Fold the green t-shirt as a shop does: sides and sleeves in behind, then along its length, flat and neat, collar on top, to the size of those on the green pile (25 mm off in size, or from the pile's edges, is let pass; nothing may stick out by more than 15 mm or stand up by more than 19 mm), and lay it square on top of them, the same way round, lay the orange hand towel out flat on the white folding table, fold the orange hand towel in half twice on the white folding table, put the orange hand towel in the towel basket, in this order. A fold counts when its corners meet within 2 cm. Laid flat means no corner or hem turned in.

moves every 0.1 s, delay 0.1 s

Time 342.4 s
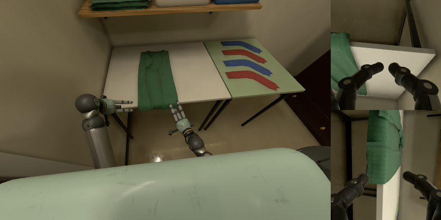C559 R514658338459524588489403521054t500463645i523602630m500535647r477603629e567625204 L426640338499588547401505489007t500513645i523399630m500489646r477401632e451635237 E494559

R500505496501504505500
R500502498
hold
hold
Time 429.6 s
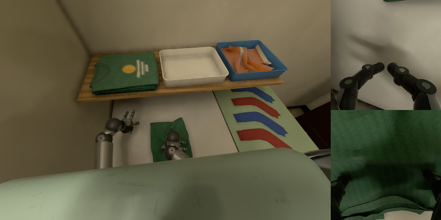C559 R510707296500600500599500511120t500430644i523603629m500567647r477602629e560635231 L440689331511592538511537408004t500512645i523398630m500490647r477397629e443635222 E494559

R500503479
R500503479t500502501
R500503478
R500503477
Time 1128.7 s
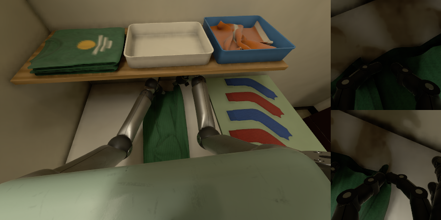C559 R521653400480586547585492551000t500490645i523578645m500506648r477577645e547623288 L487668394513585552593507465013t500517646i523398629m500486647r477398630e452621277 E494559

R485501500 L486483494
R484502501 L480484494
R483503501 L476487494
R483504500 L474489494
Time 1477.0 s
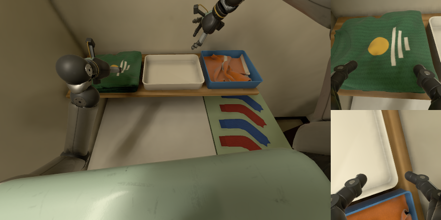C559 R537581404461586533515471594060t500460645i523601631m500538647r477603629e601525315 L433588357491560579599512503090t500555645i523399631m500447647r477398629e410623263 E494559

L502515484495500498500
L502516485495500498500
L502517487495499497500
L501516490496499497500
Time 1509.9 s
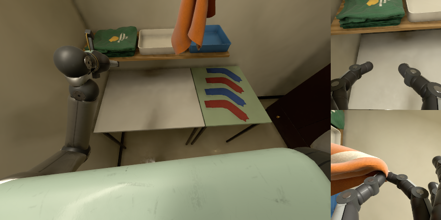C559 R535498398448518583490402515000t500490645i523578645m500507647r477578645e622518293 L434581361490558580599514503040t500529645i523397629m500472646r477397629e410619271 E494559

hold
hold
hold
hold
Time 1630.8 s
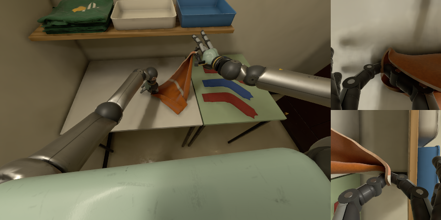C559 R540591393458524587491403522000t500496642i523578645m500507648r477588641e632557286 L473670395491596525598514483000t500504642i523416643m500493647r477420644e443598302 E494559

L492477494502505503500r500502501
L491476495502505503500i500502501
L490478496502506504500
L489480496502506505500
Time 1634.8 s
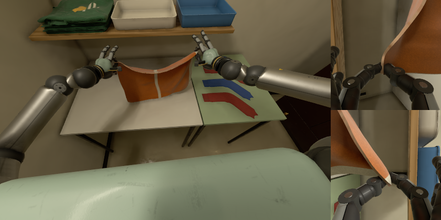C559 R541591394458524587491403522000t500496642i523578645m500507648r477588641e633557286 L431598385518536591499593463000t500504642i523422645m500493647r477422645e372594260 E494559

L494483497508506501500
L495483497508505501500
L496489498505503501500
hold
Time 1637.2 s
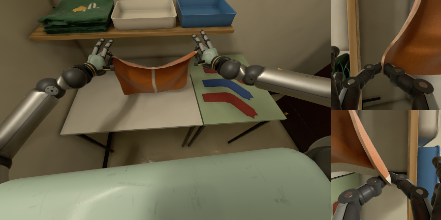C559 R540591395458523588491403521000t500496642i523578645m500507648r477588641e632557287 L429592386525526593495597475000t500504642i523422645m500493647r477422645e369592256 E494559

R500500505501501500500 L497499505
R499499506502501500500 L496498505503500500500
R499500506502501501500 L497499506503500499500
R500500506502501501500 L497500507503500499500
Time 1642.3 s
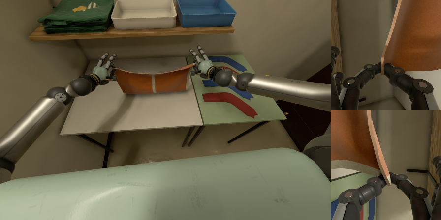C559 R542611393463537585488407535000t500496642i523578645m500507648r477588641e631561289 L425612384524537590494593463000t500503642i523422645m500493647r477422645e369594252 E494559

R501511484494500498500 L501511484494500501500
R502511484494500498500 L501511484494500501500e495493496
R501512484494500498500 L501512483494500501500
R501512484494500498500 L501511483494500501500
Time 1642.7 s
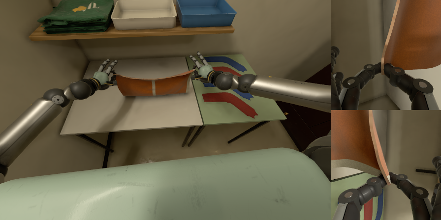C559 R543617387464546581485411543000t500496642i523578645m500507648r477588641e632560287 L425617378523545586492589455000t500503642i523422645m500492647r477422645e367591250 E494559

R501513483494500498500 L502513483494501501500
R501513483495500498500 L501513484494501502500
R501514483495500498500 L501513484494500502500
R501514483495500498500 L501513483495500501500
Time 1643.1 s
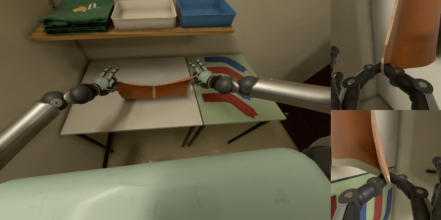C559 R543623380466553577482415550000t500496642i523578645m500507648r477588641e633561286 L426623371523553582490585448000t500503642i523422645m500492647r477422645e366590248 E494559

R502513484495500498500 L501514483495500501500
R502513484495500498500 L501514483494500501500
R501514483494499498500 L501514483494500501500
R501515484494500498500e499498503 L501515484494500501500t500475483
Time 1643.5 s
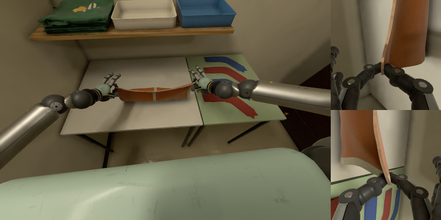C559 R544630373467560573480420557000t500496642i523578645m500507648r477588641e633561285 L426630364522560577489580441000t500503642i523422645m500492647r477422645e365589246 E494559

R501515484495500498500 L502515484494500501500
R501514484495500498500 L502514484494500501500
R501514483494500498500 L501514483494500501500
R501514484494500498500 L501514484495500501500
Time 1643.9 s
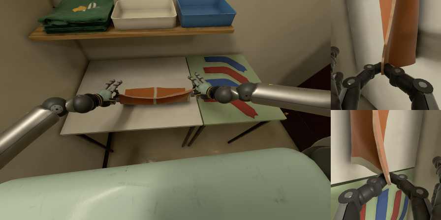C559 R545636366469567568478426563000t500496642i523578645m500507648r477588641e633561285 L427636357521567572488574434000t500503642i523422645m500492647r477422645e364588244 E494559

R501515484495500498500 L501514484495500501500
R501514485496500499500 L501514484495500501500
R502514485495500499500 L501515484495500501500
R502514485495500498500 L501514485495500501500
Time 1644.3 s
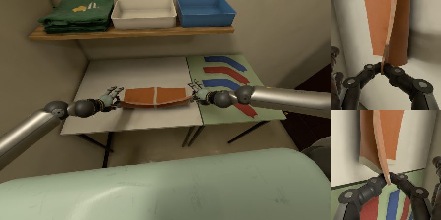C559 R545642360470572563476430568000t500496642i523578645m500507648r477588641e633562285 L428642351520571567487570430000t500503642i523422645m500492647r477422645e364588243 E494559

R501514485496500498500 L501513486495500501500
R501514485496500499500 L501513486495500501500
R501513486496500499500 L501513486496500501500
R501513486496500498500 L501513485496500501500
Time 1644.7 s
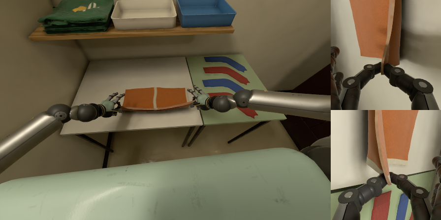C559 R546649353472577558475436573000t500496642i523578645m500507648r477588641e633563285 L428649344519577561486564424000t500503642i523422645m500492647r477422645e364589242 E494559

R501512486496500498500 L501513486495500501500
R501512487496500499500 L501512487495500501500
R501512488496500499500 L501512488496500501500
R501512488496500499500 L501512487496500501500
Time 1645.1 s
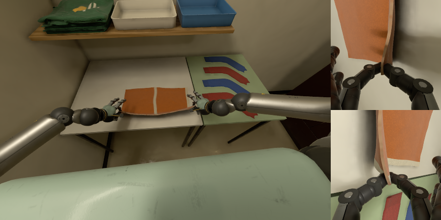C559 R546655348474581553473441577000t500496642i523578645m500507648r477588641e632565286 L428655339518581556486559420000t500503642i523422645m500492647r477422645e364590241 E494559

R501511487496500499500e497501504 L501511487497500500500
R501511487497500498500e497502504 L501511488497500500500
R501510489497500498500e498502504 L501511488496500501500
R501511488497500499500e498502503 L501510489496500501500
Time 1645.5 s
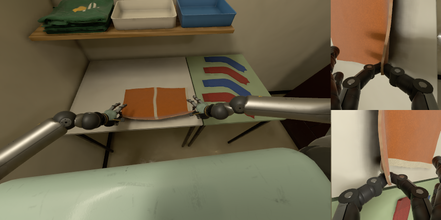C559 R546660343476584549472445579000t500496642i523578645m500507648r477588641e632566287 L429660334517583553485555418000t500503642i523422645m500492647r477422645e364590240 E494559

R501510489497500499500 L501510489497500501500
R500510489497500499500 L501510488497500501500
R501511489497500499500 L501510488497500500500
R501511489497500499500 L501510489497500500500
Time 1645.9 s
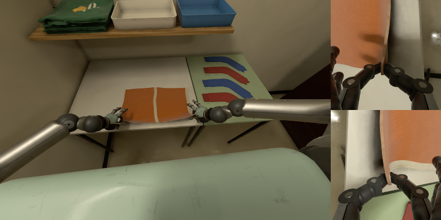C559 R547665339477586545472450582000t500496642i523578645m500507648r477588641e631567288 L429665330516586548485551415000t500503642i523422645m500492647r477422645e365591239 E494559

R501509490497500499500 L501509490497500501500
R501505493 L501505494
R500501497
L500500499
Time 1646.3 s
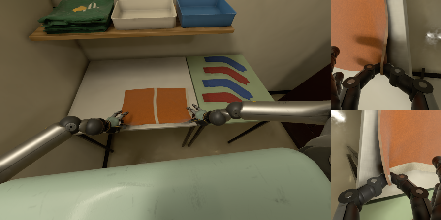C559 R547669335478588542471453583000t500496642i523578645m500507648r477588641e630568288 L430669326515588545484547413000t500503642i523422645m500492647r477422645e365592239 E494559

hold
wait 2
R500500500
hold
hold
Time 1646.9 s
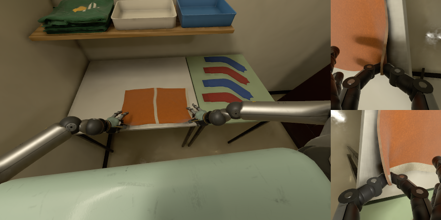C559 R547669335478588542471453583000t500496642i523578645m500507648r477588641e630568288 L430669326515588545484547413000t500503642i523422645m500492647r477422645e365592239 E494559

hold
Rt500522486i500502499m500458466r500503498 Lt500479486i500498499m500542467r500498499
R500499498t500503496i500511495m500480485r500504497 L500499498t500498497i500488494m500520486r500489494
Rt500481502i500520488m500511497r500509493 Lt500520503i500486492m500490498r500483490
R501498498t500474503m500523499 L500499498t500526503i500482489m500478499r500482489
R501498498t500469504i500513491m500525500r500509493 L500498498t500531503i500486490m500475499r500485489
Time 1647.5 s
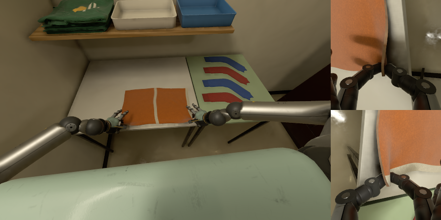C559 R547669335478588542471453583003t500490642i523591638m500511645r477590639e630568288 L430669326515588545484547413003t500510642i523411639m500489646r477410639e365592239 E494559

Rt500479502i500509493m500518501r500507495 L499498498t500521502i500489491m500481501r500490492
R501499498t500491500m500507500r500506495 L499499498t500510500m500493500
Rt500498500m500501500 L500499498t500503500
R501499498t500501500i500502498m500499500r500505495 L500499497
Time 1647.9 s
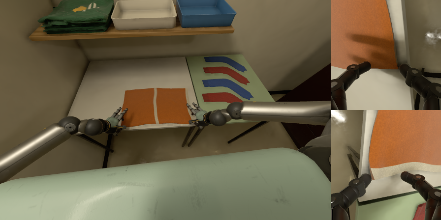C559 R547668334478588542471453583046t500467645i523601631m500531646r477597634e630568288 L429668325515588545484547413045t500531644i523399630m500469646r477399631e365592238 E494559

Rr500506495 Lt500502501m500501500
R500498498m500499500 L499499498t500501501i500499500
R500498498 L499499498500501500500
L499499498
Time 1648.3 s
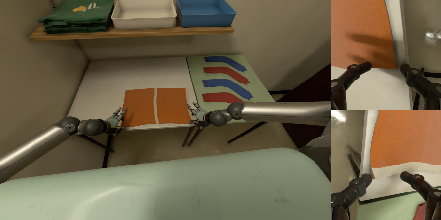C559 R547668334478588542471453583045t500468645i523601631m500531646r477603629e631568287 L429668325516588545484547413045t500532645i523397628m500469646r477399631e365591238 E494559

R501499498 L499499498
L500498498
R501499498
R500499499500499500500 L500499499
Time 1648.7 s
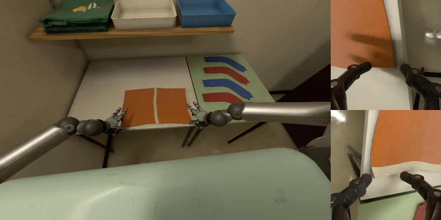C559 R548668333478588542471453583044t500468645i523601631m500530646r477603629e631568287 L429668324516588545483547413045t500532645i523397629m500469646r477399631e364590238 E494559

R500499499
Lt500499500
hold
R500499498 L500499498
R503497495501500501500 L498497495500500499500
R505495493501500502500 L496495492501500498500
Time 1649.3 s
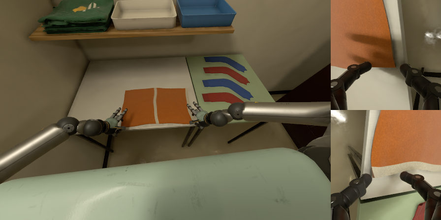C559 R548668333478588542470453583044t500468645i523601631m500530646r477603629e631567286 L429668324516588545483547413045t500532645i523397629m500469646r477399631e364590238 E494559

R506494493501500503500 L495493493501500498500
R505493495 L496492495501500498500
R503491498500500502500 L497491498501500498500
R502489500500501502500 L498490499500499498500
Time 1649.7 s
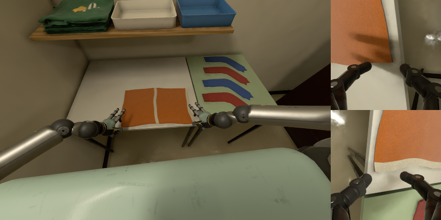C559 R550665331475587543472451583044t500468645i523601631m500530646r477603629e634566282 L427665322518587546485548414044t500532645i523397629m500469646r477399631e362586235 E494559

R502488501500502502500 L498488501500498498500
R501487502500502502500 L499487502501498498500
R501487503500502502500 L499487503501498498500
R501487505 L498487505500498499500
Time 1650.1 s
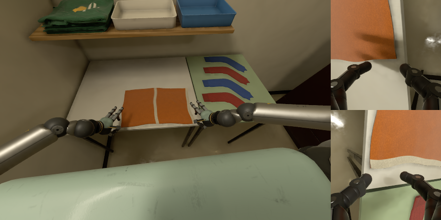C559 R550660332473586543475451583044t500468645i523601631m500530646r477603629e636563279 L426660322520586547489550414044t500532645i523397629m500469646r477399631e360582234 E494559

R500487507500502501500 L498487507500498499500e498495507
R500488507500502501500 L499488507
R500493504 L499493504500499499500
hold
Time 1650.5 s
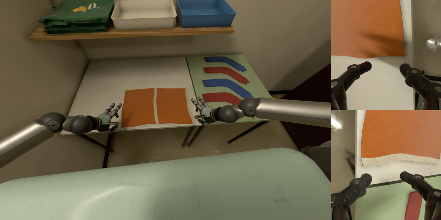C559 R551655335473586544478450584044t500468645i523601631m500530646r477603629e636561279 L426655325520586547491550414044t500532645i523397629m500469646r477399631e359580237 E494559

hold
hold
R499497508499502501500 L500497508499498500500
R499495517498504502500 L500495518498496499500
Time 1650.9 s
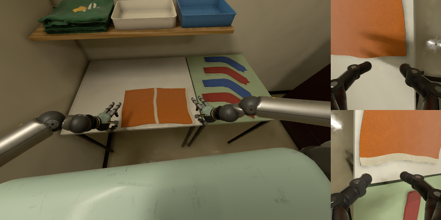C559 R550654337473586544480450584044t500468645i523601631m500530646r477603629e636561280 L426655327520586547493549413044t500532645i523397629m500469646r477399631e360581238 E494559

R499495521497505502500 L500494523498495498500
R498495521497505502500 L499494523497495498500
R498494521497505502500 L499494522497495498500
R499495522497506502500e490497518 L499495523497494498500
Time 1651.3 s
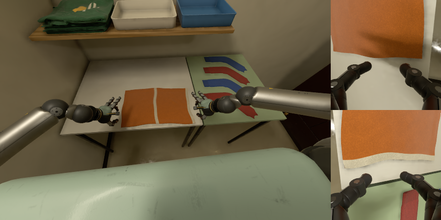C559 R550652346473587542488454588044t500468645i523601631m500530646r477603629e633561285 L425652337520587545501546411044t500532645i523397629m500469646r477399631e364587246 E494559

R498496523496506502500 L499496524497494498500
R497496525496506502500 L499497526497494498500
R498497525496507502500 L499497527497493497500r500498498
R498497525496507502500 L499497527497493497500
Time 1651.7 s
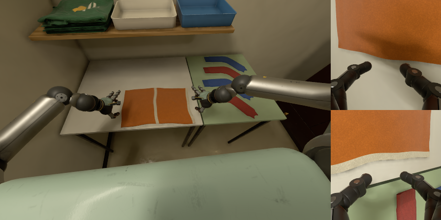C559 R549651355474588539496458591044t500468645i523601631m500530646r477603629e630560291 L425651347519588543510542410044t500532645i523397629m500469646r477399631e368590254 E494559

R498497525496506502500 L499498527496493498500
R497497527496507502500 L499498527496493498500
R497499528496508503500 L499499528496493497500r500497497e514498527
R497500527496508504500 L499500528496492496500e511492527
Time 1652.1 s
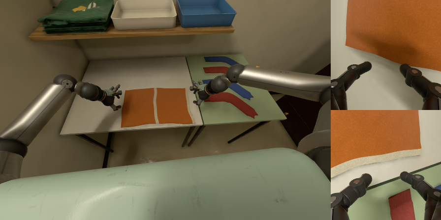C559 R548651367475590536507465593044t500468645i523601631m500530646r477603629e624561299 L424651359518590539521535409044t500532645i523397629m500469646r477399631e374593266 E494559

R497500527495509505500 L498500529496491495500e512492526
R497502525495509505500 L498501527496490494500
R497503525495509505500 L498503526496490494500
R497505524495509505500 L498505525497491495500
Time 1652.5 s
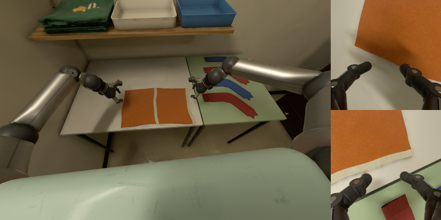C559 R547652380473591532524474594044t500468645i523601631m500530646r477603629e616563307 L424652373521591535538525411044t500532645i523397629m500469646r477399631e381590279 E494559

R497505523496509504500 L498505524497491495500
R497506521496508504500e481503515 L498506523496491495500
R497506520496508504500 L498506522497492496500
R497506520497508504500 L498507520497493496500
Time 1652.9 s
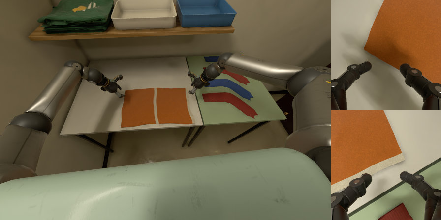C559 R545655389471591529536482592044t500468645i523601631m500530646r477603629e610564311 L423655382524591533550518415044t500532645i523397629m500469646r477399631e387589286 E494559

R497507519497507504500 L498507519497493496500
R498508517496507504500 L498506519498493496500
R497508516496507504500 L499507518498493496500
R497507515497506503500 L499507515498493496500
